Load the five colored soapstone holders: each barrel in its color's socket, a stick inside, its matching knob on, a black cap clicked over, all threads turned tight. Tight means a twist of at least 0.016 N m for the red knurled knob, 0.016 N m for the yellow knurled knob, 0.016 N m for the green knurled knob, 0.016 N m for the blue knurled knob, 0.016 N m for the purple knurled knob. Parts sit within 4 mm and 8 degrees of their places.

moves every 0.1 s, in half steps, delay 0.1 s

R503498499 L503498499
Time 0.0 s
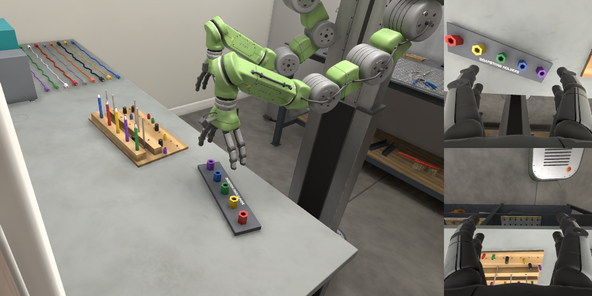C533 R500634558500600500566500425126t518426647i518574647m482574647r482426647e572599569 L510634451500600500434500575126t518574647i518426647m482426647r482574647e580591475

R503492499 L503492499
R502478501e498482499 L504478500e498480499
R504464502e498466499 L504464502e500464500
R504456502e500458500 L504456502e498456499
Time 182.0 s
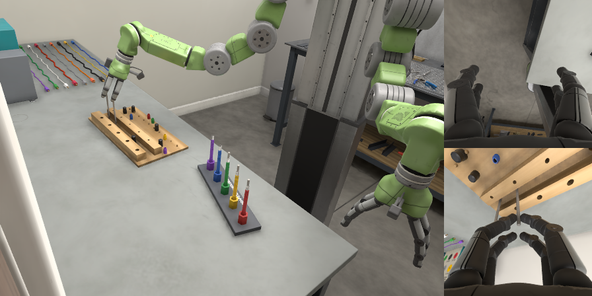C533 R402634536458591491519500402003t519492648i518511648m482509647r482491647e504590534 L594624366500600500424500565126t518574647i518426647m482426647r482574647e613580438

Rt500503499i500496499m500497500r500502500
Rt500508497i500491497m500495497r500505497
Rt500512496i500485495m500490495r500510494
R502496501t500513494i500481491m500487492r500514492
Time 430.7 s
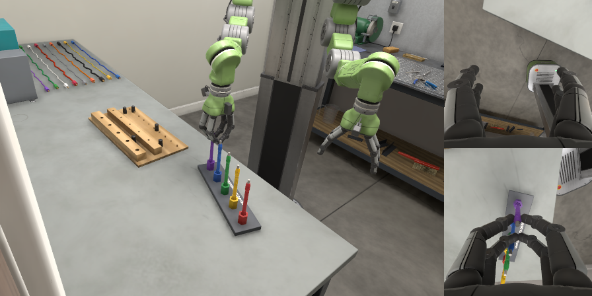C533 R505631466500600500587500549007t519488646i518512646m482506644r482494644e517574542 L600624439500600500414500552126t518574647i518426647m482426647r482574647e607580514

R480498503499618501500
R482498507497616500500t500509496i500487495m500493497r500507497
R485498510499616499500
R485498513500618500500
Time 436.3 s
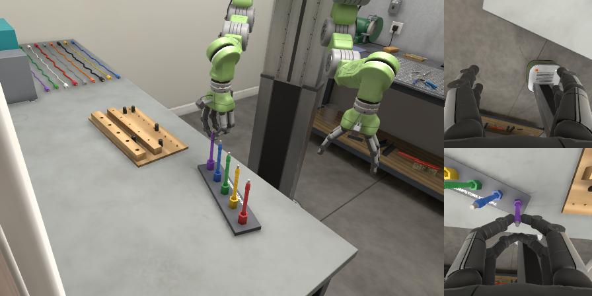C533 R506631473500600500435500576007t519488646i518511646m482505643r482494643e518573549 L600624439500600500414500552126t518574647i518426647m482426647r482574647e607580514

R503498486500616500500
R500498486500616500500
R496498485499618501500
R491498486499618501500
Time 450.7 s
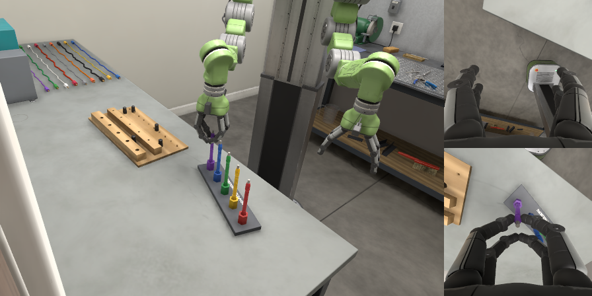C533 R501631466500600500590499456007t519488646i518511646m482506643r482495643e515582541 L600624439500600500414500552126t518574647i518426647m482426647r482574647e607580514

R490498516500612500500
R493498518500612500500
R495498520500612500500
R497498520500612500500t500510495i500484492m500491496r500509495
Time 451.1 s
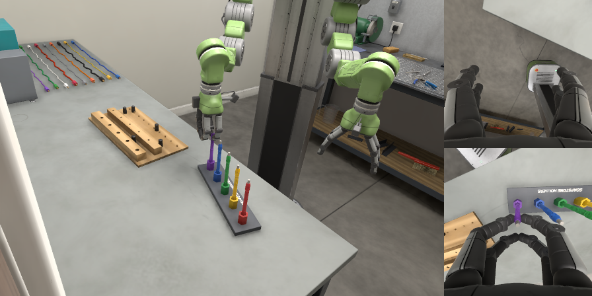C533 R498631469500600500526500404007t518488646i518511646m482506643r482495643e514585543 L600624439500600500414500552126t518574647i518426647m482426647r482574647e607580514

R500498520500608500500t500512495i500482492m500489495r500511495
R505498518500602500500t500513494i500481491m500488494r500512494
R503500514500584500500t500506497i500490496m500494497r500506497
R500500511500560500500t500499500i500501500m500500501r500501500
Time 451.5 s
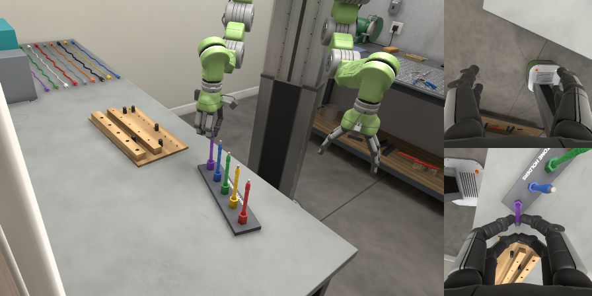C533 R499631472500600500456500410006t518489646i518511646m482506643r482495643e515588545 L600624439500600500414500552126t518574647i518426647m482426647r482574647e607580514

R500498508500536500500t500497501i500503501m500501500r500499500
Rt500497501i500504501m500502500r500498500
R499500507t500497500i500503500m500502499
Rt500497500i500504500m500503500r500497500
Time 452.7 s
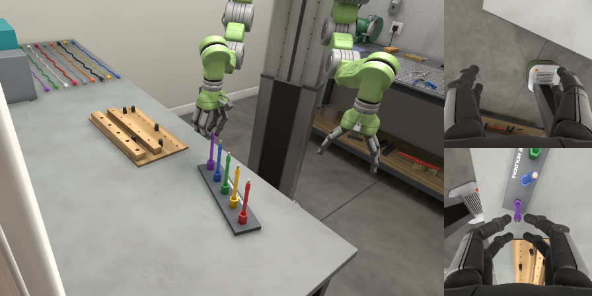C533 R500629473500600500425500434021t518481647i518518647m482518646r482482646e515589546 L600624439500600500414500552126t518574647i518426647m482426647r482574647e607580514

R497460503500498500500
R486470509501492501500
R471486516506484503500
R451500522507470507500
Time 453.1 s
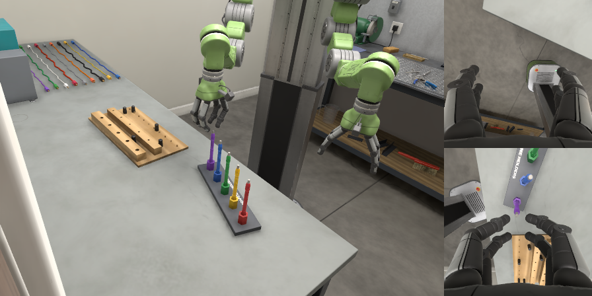C533 R498622474499600500427500432025t518480646i518521646m482520647r482480647e514586545 L600624439500600500414500552126t518574647i518426647m482426647r482574647e607580514

R433512527509460511500
R421522532509454514500
R419524535509450514500
R416528538509446517500
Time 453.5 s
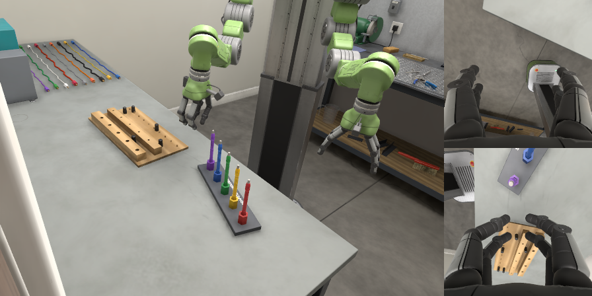C533 R487624478493600504444500417025t518480646i518521646m482520647r482480647e511585547 L600624439500600500414500552126t518574647i518426647m482426647r482574647e607580514

R414530540506446520500
R414532540503444520500
R414532540502444518500
R414534540500444520500
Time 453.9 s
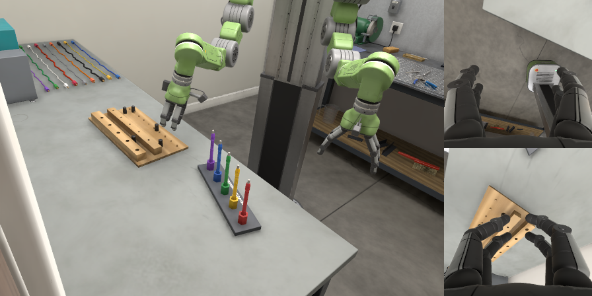C533 R468631486479598504482500402025t518480646i518521646m482520647r482480647e509590554 L600624439500600500414500552126t518574647i518426647m482426647r482574647e607580514

R417532539497444520500
R420532539495446520500
R421532541493448518500
R427532538492452517500
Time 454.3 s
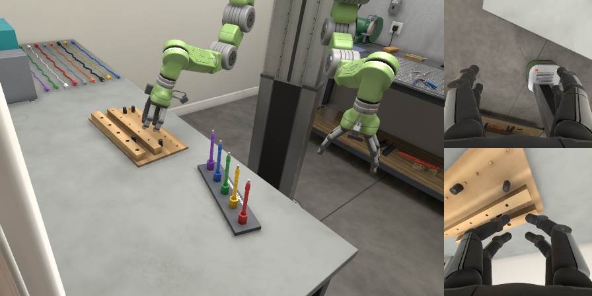C533 R447639495465593490529500404025t518480646i518521646m482520647r482480647e508597566 L600624439500600500414500552126t518574647i518426647m482426647r482574647e607580514

R433534535492456514500
R444534529492462511500
R458530523492470509500
R476524516494482506500
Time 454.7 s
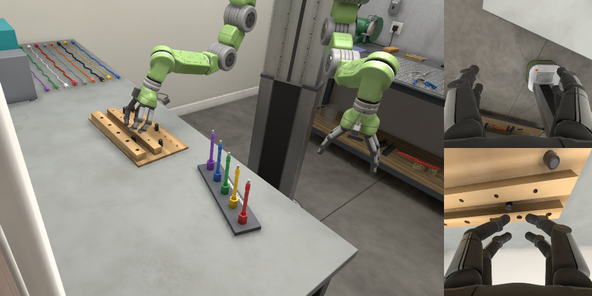C533 R432646501462588472559500420025t518480646i518521646m482520647r482480647e508600575 L600623440500600500414500552126t518574647i518426647m482426647r482574647e607580514

R490518507
R500510503499498501500
R501502501
hold
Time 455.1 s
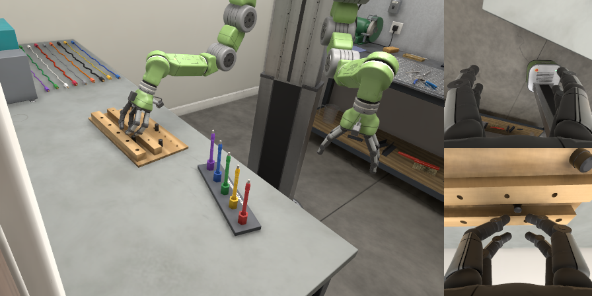C533 R428651503463587467566500425025t518480646i518521646m482520647r482480647e508601577 L600624440500600500414500552126t518574647i518426647m482426647r482574647e607580514

hold
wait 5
R501500501
hold
R501498501
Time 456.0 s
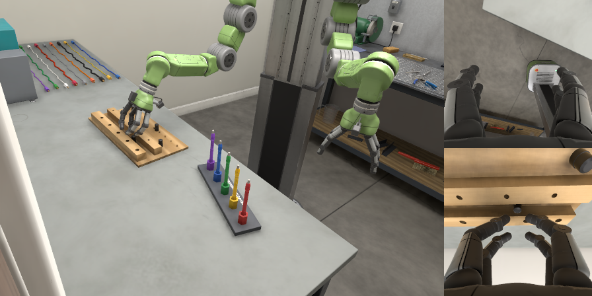C533 R428651503462587467566500425025t518480646i518521646m482520647r482480647e508601577 L600624440500600500414500552126t518574647i518426647m482426647r482574647e607580514

R501498501
hold
R501500501
R501510501
R501522501t500502500i500498500m500497500r500503500
R500526503t500504500i500495500m500495500r500505500
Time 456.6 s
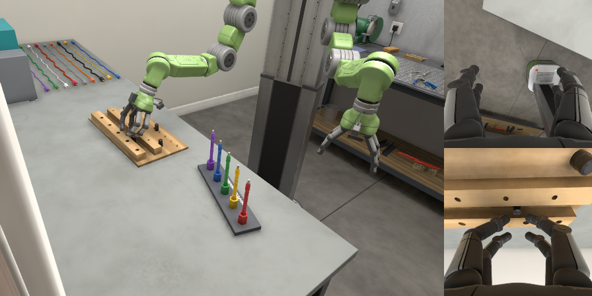C533 R428652503462587467566500425025t518480646i518521646m482520647r482480647e508601577 L600624440500600500414500552126t518574647i518426647m482426647r482574647e607580514

R500522503m500495500r500505500
Rt500504500i500495500m500494500r500505500
R501502501t500504500i500495500m500494500r500505500
Rt500504500i500495500m500494500r500505500
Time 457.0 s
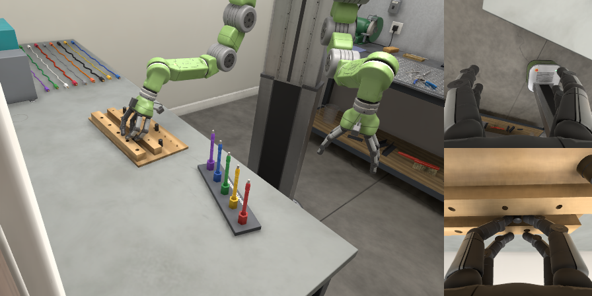C533 R428656503462587467566500425015t518484646i518515646m482515647r482486647e508602577 L600624440500600500414500552126t518574647i518426647m482426647r482574647e607580514

Rt500504500i500495500m500494500r500505500
Rt500499500i500501500m500494500r500505500
Ri500501500m500494500r500506500
Rr500506500
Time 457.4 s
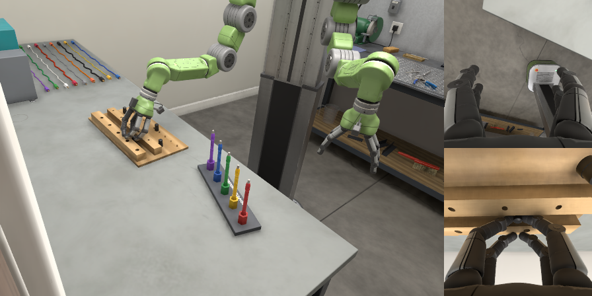C533 R428656503462587467566500425012t518486647i518514647m482509647r482490647e508602577 L600624440500600500414500552126t518574647i518426647m482426647r482574647e607580514

Rt500508498i500488496m500492496r500508496
Rt500514494i500479491m500483490r500516490
Rt500519492i500473487m500476485r500523486
Ri500475487r500522487
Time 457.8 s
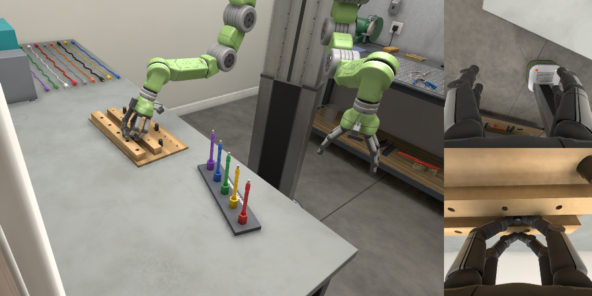C533 R428656503462587467566500425009t518487646i518512647m482505646r482494646e508602577 L600624440500600500414500552126t518574647i518426647m482426647r482574647e607580514

Rm500478487
hold
R500496503t500516492
R500486503
R501472501
R501460501
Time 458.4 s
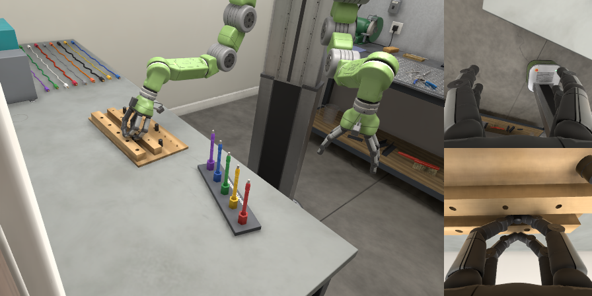C533 R428656503462587467566500425008t518488646i518512646m482504646r482494646e508602577 L600624440500600500414500552126t518574647i518426647m482426647r482574647e607580514

R501456501
R510458493
R522464483
R539466465
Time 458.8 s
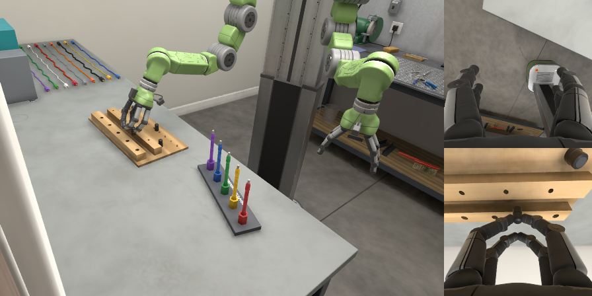C533 R429647503462586467566500425008t518488646i518512646m482504646r482494646e508601577 L600624440500600500414500552126t518574647i518426647m482426647r482574647e607580514

R553468454
R564468445
R571470441
R575470437
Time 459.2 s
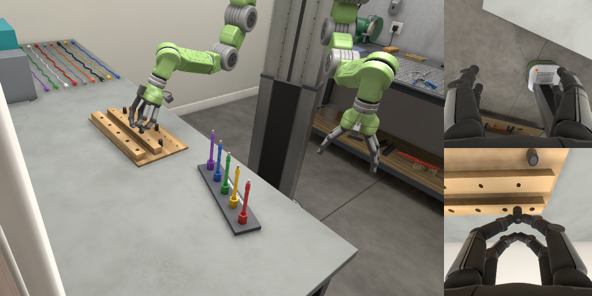C533 R438640494462586467566500425008t518488646i518512646m482504646r482494646e510600574 L600624440500600500414500552126t518574647i518426647m482426647r482574647e607580514

R577468432
R578470431
R580472432
R578470434
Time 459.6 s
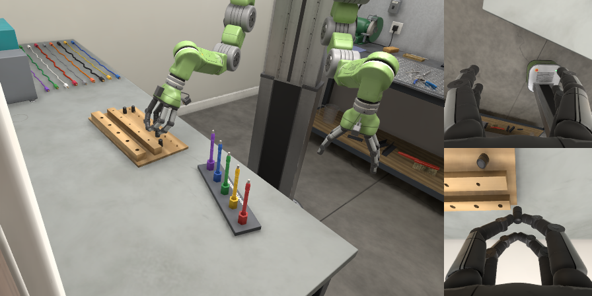C533 R457633477462586467566500425008t518488646i518512646m482504646r482494646e512598566 L600624440500600500414500552126t518574647i518426647m482426647r482574647e607580514

R577468432
R580470432
R580470432
R578470434
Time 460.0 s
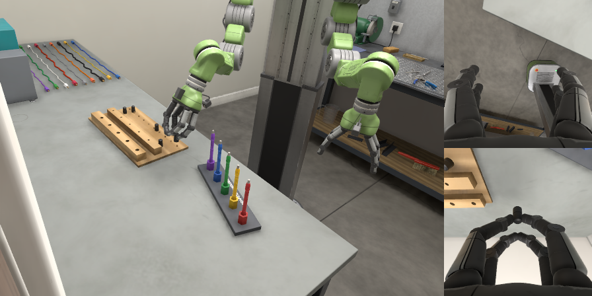C533 R474627462462586467566500425008t518488646i518512646m482504646r482494646e516593555 L600624439500600500414500552126t518574647i518426647m482426647r482574647e607580514

R578470434
R578470434
R578468434
R578470434
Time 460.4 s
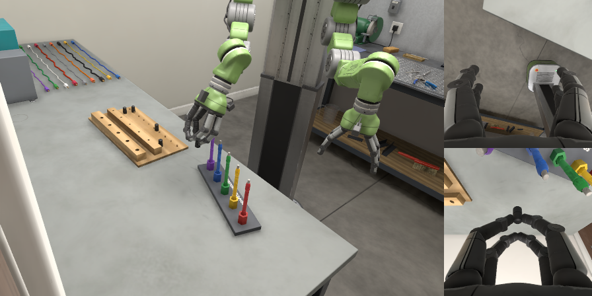C533 R492621447462587467566501425008t518488646i518512646m482504646r482494646e521586542 L600624439500600500414500552126t518574647i518426647m482426647r482574647e607580514

R575472437499498499500
R570474439
R566478444
R556486454
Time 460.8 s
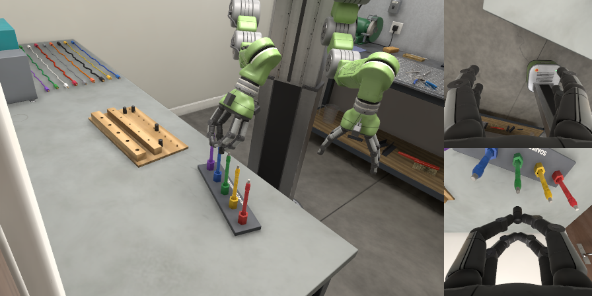C533 R508615432462587467566500425008t518488646i518512646m482504646r482494646e528574529 L600624439500600500414500552126t518574647i518426647m482426647r482574647e607580514

R542494465
R524504481
R510510496
R503508503
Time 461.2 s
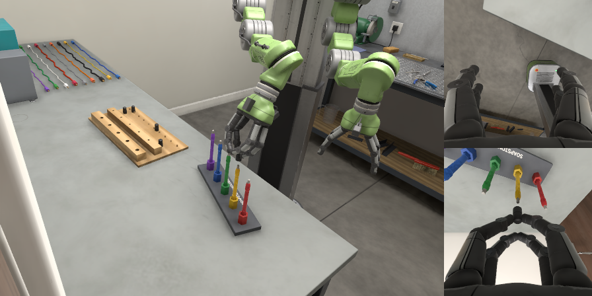C533 R518614423462587467566500425008t518488646i518512646m482504646r482494646e533564521 L600624439500600500414500552126t518574647i518426647m482426647r482574647e607580514

hold
R499498504
hold
hold
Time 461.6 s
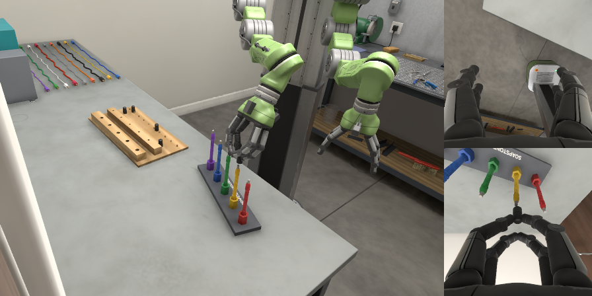C533 R518615423463587467566500425008t518488646i518512646m482504646r482494646e533564521 L600624439500600500414500552126t518574647i518426647m482426647r482574647e607580514

hold
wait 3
R497498506
hold
R497498506
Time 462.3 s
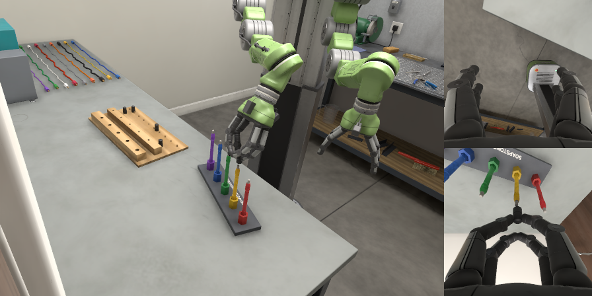C533 R518615423463587467567500425008t518488646i518512646m482504646r482494646e533564521 L600624439500600500414500552126t518574647i518426647m482426647r482574647e607580514

hold
hold
R499504504
R499512504
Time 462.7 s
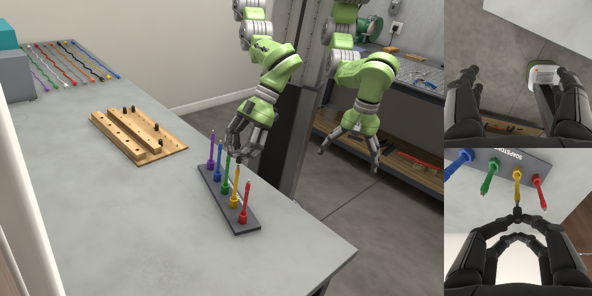C533 R518615423463587467566500425008t518488646i518512646m482504646r482494646e533564521 L600624439500600500414500552126t518574647i518426647m482426647r482574647e607580514

R499516504
R499516504
R499516504
R499514504
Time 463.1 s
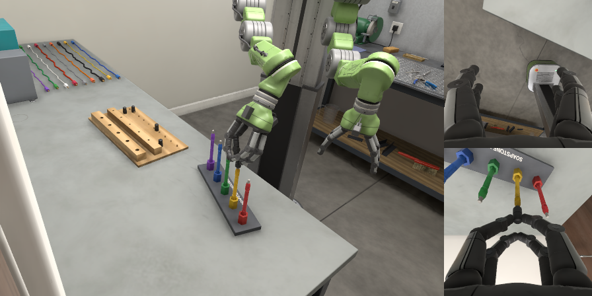C533 R518619423463587467566500425008t518488646i518512646m482504646r482494646e533565521 L600624439500600500414500552126t518574647i518426647m482426647r482574647e607580514

R500514506
R500510506
R500504503
R500500503
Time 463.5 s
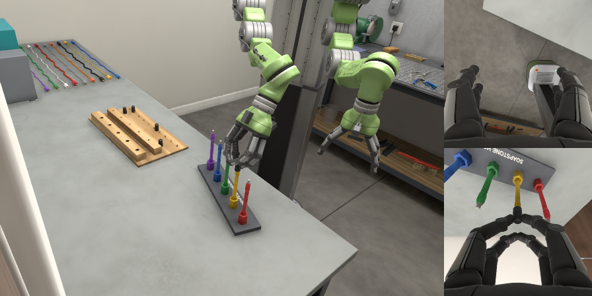C533 R518622423463587467566500425008t518488646i518512646m482504646r482494646e533566521 L600624439500600500414500552126t518574647i518426647m482426647r482574647e607580514

hold
hold
R499504504t500519490i500471484m500475484r500525484
R499510504t500525486i500463477m500467477r500533477
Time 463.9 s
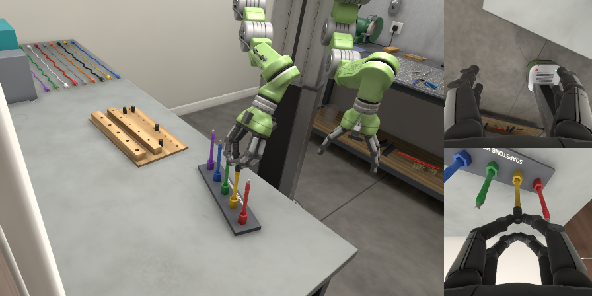C533 R518622423463587467566500425008t518488646i518512646m482504646r482494646e533565521 L600624439500600500414500552126t518574647i518426647m482426647r482574647e607580514

R499514504t501526485i500463476m500466475r500534476
R497520506i500462476
R497518506
R499522507t500525486
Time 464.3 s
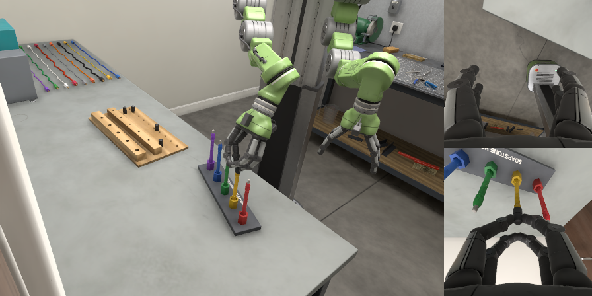C533 R518624423463586466567499425007t518489645i518512646m482504645r482495645e533565521 L600624440500600500414500552126t518574647i518426647m482426647r482574647e607580514

R497526509i500462476
R497530509
hold
hold
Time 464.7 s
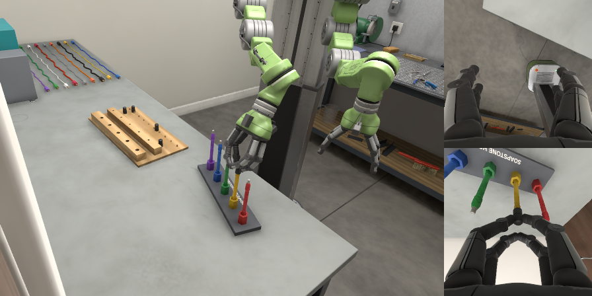C533 R518624422463586465567499425007t518489645i518512646m482504645r482495645e533564520 L600623440500600500414500552126t518574647i518426647m482426647r482574647e607580514

hold
R496518510
R496508510t501519490i500470483m500473483r500527483
R496502510t500507498i500489496m500490496r500510496
R497498509501500501500t500499500i500500501m500501500r500499500
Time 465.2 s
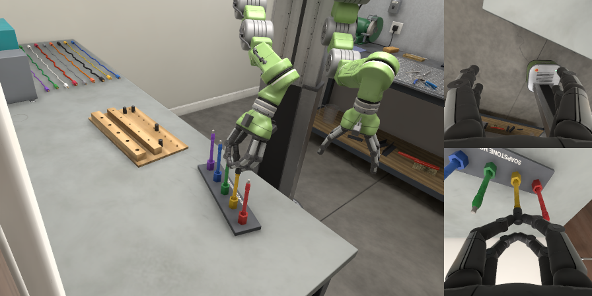C533 R518624423463587466567499425007t518489645i518512646m482504645r482495645e533564520 L600624440500600500414500552126t518574647i518426647m482426647r482574647e607580514

R497496506i500501500r500499500
Rt500499499i500501499m500501499r500499499
Rt500499499i500502499m500501499r500498499
Rt500494500i500505500m500507500r500493500
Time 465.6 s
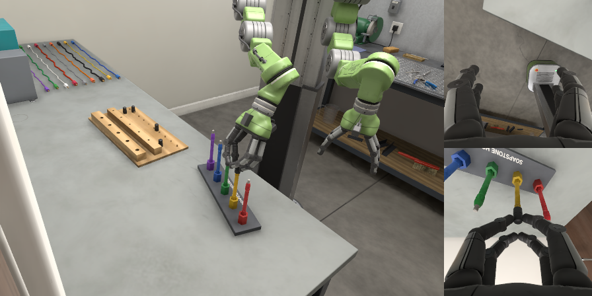C533 R518624423463587467567500425012t518486646i518514647m482506646r482492646e533565521 L600624439500600500414500552126t518574647i518426647m482426647r482574647e607580514

Rt500490501i500507500m500512501r500489501
Rt500492501i500505500m500512501r500490501
Rt500498501r500493501
R499496504m500504500
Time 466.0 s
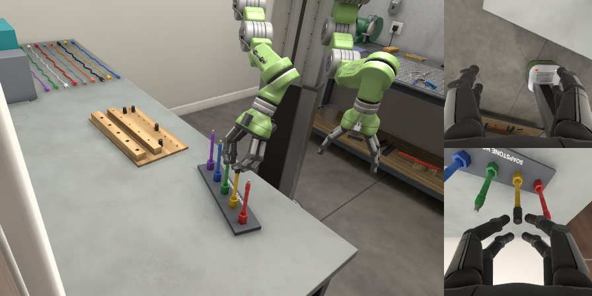C533 R518624423463587467567500425026t518478646i518520646m482516646r482483646e533565521 L600624439500600500414500552126t518574647i518426647m482426647r482574647e607580514

R499484504m500502500
R499472507r500499500
R495460511
R486456520
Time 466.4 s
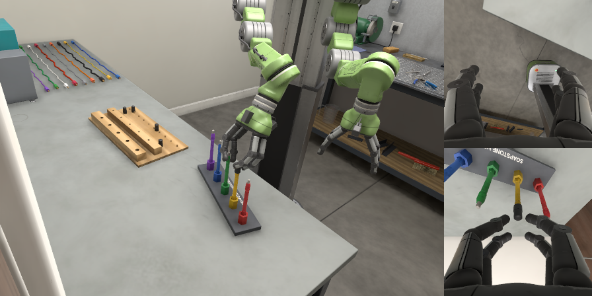C533 R518622423463587467567500425026t518479647i518521646m482520646r482480646e533566522 L600624439500600500414500552126t518574647i518426647m482426647r482574647e607580514

R474468539
R459486560501502499500
R447500574
R443510582503504500500
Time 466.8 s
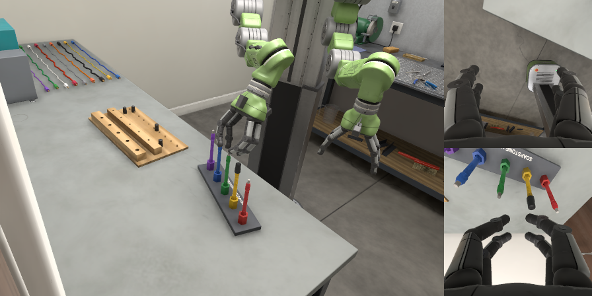C533 R513615431463587467566500425025t518479647i518521646m482520646r482480646e530573528 L600624439500600500414500552126t518574647i518426647m482426647r482574647e607580514

R442520586503504500500
R441524587501504499500
R438526590
R436526589503502500500
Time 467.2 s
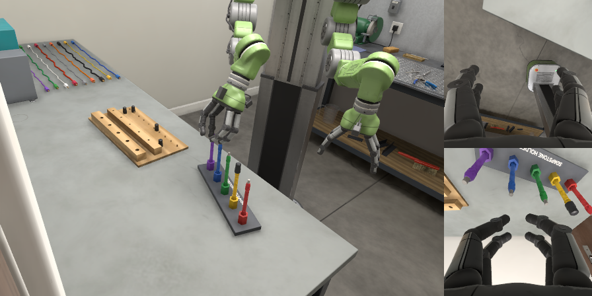C533 R502617446464587468565499424025t518479647i518521646m482520646r482480646e524586543 L600624439500600500414500552126t518574647i518426647m482426647r482574647e607580514

R436526589504504499500
R435526590
R436526592503504500500
R438526590503504500500
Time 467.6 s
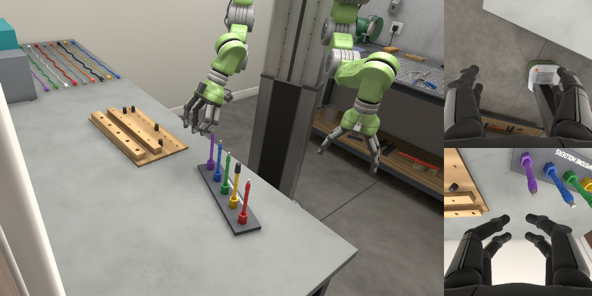C533 R487623468464588470564499423025t518479647i518521646m482520646r482480646e520594559 L600624439500600500414500552126t518574647i518426647m482426647r482574647e607580514

R439526589
R439526589501502499500
R439526589503504497500
R439526589
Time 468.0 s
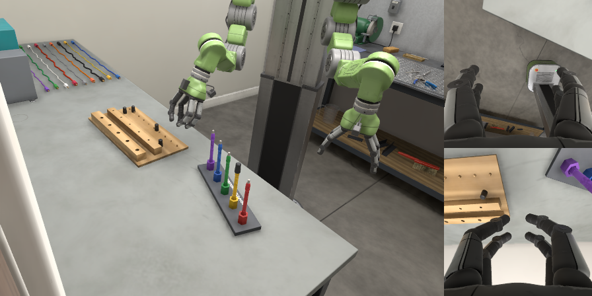C533 R475629485465589471563500422025t518479647i518521646m482520646r482480646e519599574 L600624440500600500414500552126t518574647i518426647m482426647r482574647e607580514

R439526589503502500500
R441524587503504500500
R443526584
R445528580501502499500
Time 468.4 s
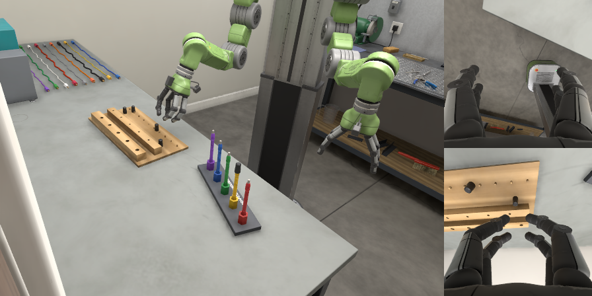C533 R460635506465590473561500421025t518479647i518521646m482520646r482480646e520602586 L600624440500600500414500552126t518574647i518426647m482426647r482574647e607580514

R449532576501502499500
R454536567
R464540554503502500500
R474542541
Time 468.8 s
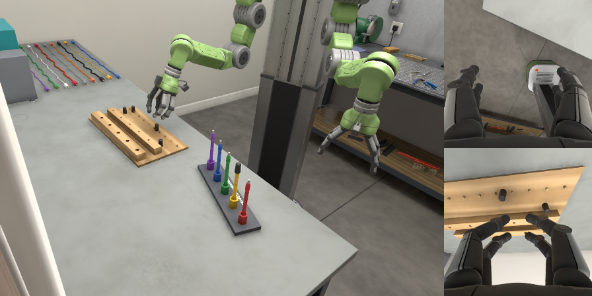C533 R449642523466590474560499420025t518479647i518521646m482520646r482480646e523603592 L600624440500600500414500552126t518574647i518426647m482426647r482574647e607580514

R485534524501502501500
R496524510
R500512503
hold
